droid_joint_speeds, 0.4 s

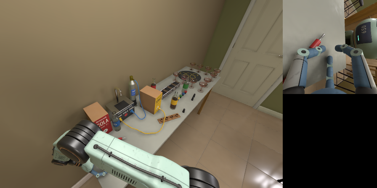R joints -33 67 75 -18 87 -128, 354 165 26, -49 -64 -58, -87 31 39, 30, tips 0 -21 146, 21 12 146, -20 12 147. Torso joints 306. Base. Head -38 38. Camera 37 157 771, 62 -49 -62, -62 -79 0

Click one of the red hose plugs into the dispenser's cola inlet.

[-0.01, 0.05, -0.01, -0.04, 0.00, 0.00, 0.88, 0.000, 0.017, 0.001, -0.009, -0.004, 0.001, 0.010, -0.008, 0.000, 0.000, 0.000, 0.000, 0.000, 0.00, 0.00]
